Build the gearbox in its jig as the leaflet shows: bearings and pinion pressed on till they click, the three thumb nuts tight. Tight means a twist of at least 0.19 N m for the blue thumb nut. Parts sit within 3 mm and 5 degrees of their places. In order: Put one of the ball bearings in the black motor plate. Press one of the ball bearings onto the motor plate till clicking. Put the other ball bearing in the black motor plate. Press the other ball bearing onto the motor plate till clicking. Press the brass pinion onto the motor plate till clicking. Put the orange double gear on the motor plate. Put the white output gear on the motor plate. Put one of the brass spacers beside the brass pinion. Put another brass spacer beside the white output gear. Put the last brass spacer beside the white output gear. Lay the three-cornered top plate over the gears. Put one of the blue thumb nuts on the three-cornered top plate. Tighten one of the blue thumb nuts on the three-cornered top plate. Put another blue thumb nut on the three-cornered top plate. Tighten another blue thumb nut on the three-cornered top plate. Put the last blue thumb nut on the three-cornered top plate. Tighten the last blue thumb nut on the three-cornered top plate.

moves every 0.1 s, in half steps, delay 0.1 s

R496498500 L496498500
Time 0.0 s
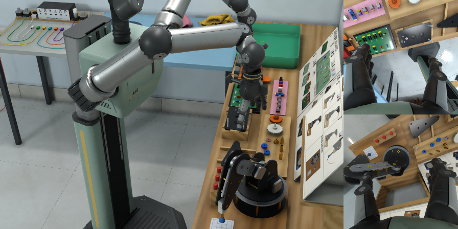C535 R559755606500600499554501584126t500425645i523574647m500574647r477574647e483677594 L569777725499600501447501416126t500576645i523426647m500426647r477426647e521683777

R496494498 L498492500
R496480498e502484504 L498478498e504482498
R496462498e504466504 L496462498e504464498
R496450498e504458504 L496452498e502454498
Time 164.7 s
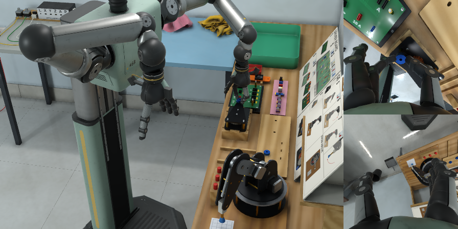C535 R482725560500600499554501584126t500425645i523574647m500574647r477574647e409651549 L565816724499600503544503410018t500519645i523423645m500483646r477418644e539714783

L496498500500502500500
L496498500500516500500
L496498498500528498500
L496498500500534498500
L498498500500534500500
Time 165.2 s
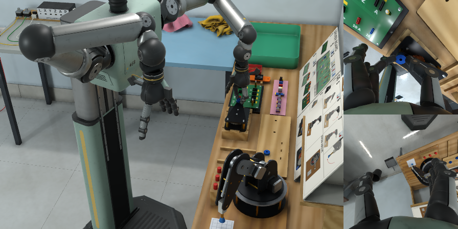C535 R482725560500600499554501584126t500425645i523574647m500574647r477574647e409651549 L565816724499600503534503406018t500519645i523422645m500483646r477418644e539714783

L498498500500520500500
hold
hold
L498498500500516500500
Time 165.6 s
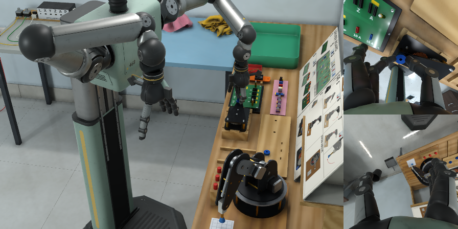C535 R482725560500600499554501584126t500425645i523574647m500574647r477574647e409651549 L565816724500600503520503402018t500519645i523422645m500483646r477418644e539714783

L498498500500530500500
L498498500500534498500
L498498500500534498500
L498498500500522500500
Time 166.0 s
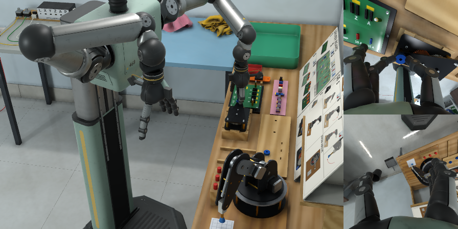C535 R482725560500600499554501584126t500425645i523574647m500574647r477574647e409651549 L565816724500600503503503400018t500519645i523422645m500483646r477418644e539714783

hold
hold
L498498500500516500500
L498498500500530498500
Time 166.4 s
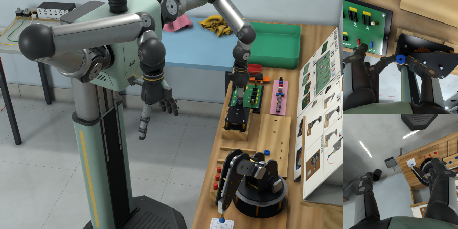C535 R482725560500600499554501584126t500425645i523574647m500574647r477574647e409651549 L565816724500600503494503400018t500519645i523422645m500483646r477418644e539714783

L498498500500534498500
L496496500500534500500
L496498500500522500500
L498498500
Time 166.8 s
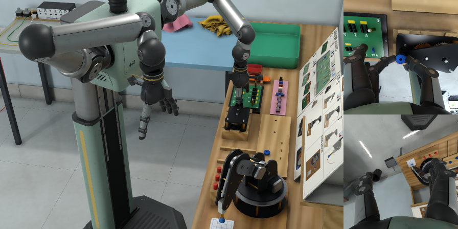C535 R482725560500600499554501584126t500425645i523574647m500574647r477574647e409651549 L565816724501600502469503405018t500519645i523422645m500483646r477418644e538713784

hold
hold
L498498500500516500500
L498498500500532500500
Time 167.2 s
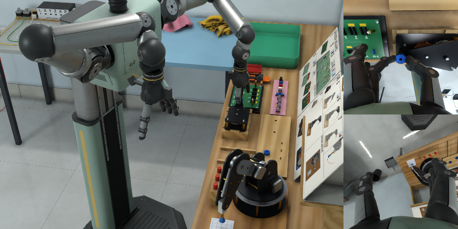C535 R482725560500600499554501584126t500425645i523574647m500574647r477574647e409651549 L565816724501600502468503405018t500519645i523422645m500483646r477418644e538713784

L498498500500536500500
L498498500500534498500
L498498500500522498500
hold
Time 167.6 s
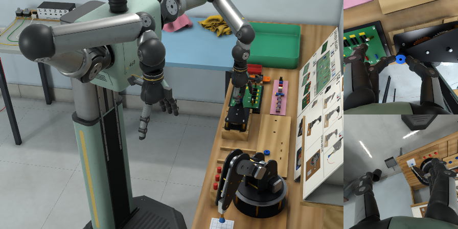C535 R482725560500600499554501584126t500425645i523574647m500574647r477574647e409651549 L565816724502600502447503415018t500519645i523422645m500483646r477418644e538713784

hold
L498498500500514500500
L498498500500526500500
L498498500500528500500
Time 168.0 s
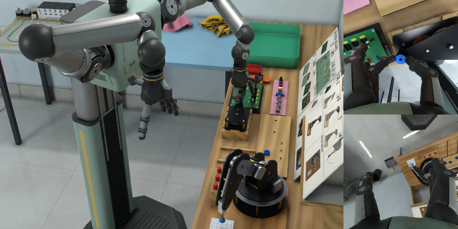C535 R482725560500600499554501584126t500425645i523574647m500574647r477574647e409651549 L565816724502600502442503419018t500519645i523422645m500483646r477418644e538712784

L496498500500528500500
L496498500500518500500
hold
hold
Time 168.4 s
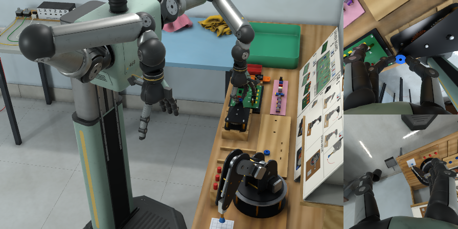C535 R482725560500600499554501584126t500425645i523574647m500574647r477574647e409651549 L565816724502600502429503430019t500519645i523422645m500482646r477418644e538712784

Lt500489496m500516494
L498498500500500500500t500501500m500501500
Lm500499500
L498498500500496500500t500501500
L498498500500458500500
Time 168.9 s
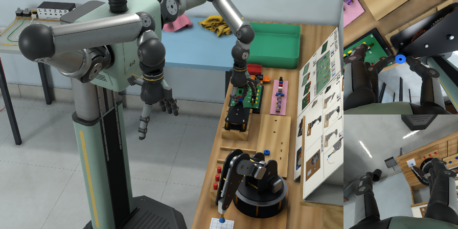C535 R482725560500600499554501584126t500425645i523574647m500574647r477574647e409651549 L565816724502600502430503429023t500520645i523422645m500480647r477418644e538712784

L498498500500414500500t500501500m500500499
L498498500500396500500t500505500i500498499m500496500r500499499
L498498500500392500500t500507500i500488493m500494500r500489493
L498498500500390500500t500505500i500486492r500488492
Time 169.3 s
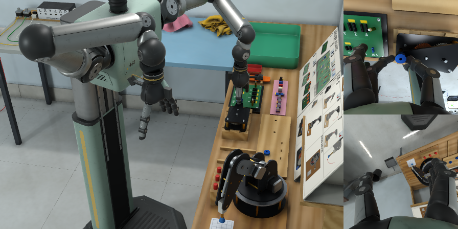C535 R482725560500600499554501584126t500425645i523574647m500574647r477574647e409651549 L565816724501600503486503401027t500523645i523422645m500478646r477418644e538713784

L500498500498390500500i500486492m500498500r500487491
L500498500498390502500i500486491r500488491
L498498500500398502500i500489492r500491493
L498500500500438500500i500492494r500493495
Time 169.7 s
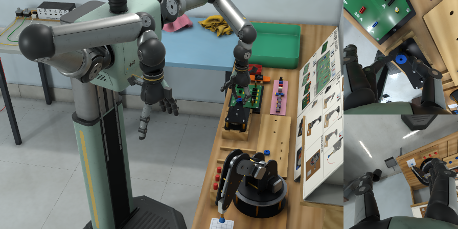C535 R482725560500600499554501584126t500425645i523574647m500574647r477574647e409651549 L565816724498600502563503423034t500527645i523404634m500475646r477402633e539714784

L498500500500478500500
L498498500500496500500i500498498
hold
hold
